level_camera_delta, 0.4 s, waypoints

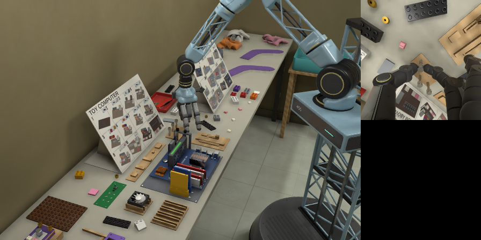R 34 959 1672, 0 100 0, 38 0 -92, 11, tips 0 -19 176, 30 102 173, 0 15 178, -30 102 173. Camera 1015, 1 50 87, 100 -1 0

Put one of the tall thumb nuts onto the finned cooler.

R505453442500475500489t500506497i500492503m500489495r500497502
